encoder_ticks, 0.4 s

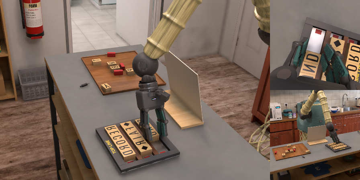R joints 139 -4 -5 107 50 -41 54, 736 -138 52, 5 42 -91, 99 -11 0, 45. Torso joints 585. Base. Camera 1303 589 752, -47 -72 -51, -85 53 4
3625,2005,1996,3265,2622,1578,2659,45,585,0,0,2048

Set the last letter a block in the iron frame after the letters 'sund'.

3641,2001,1992,3266,2615,1566,2669,45,585,0,0,2048
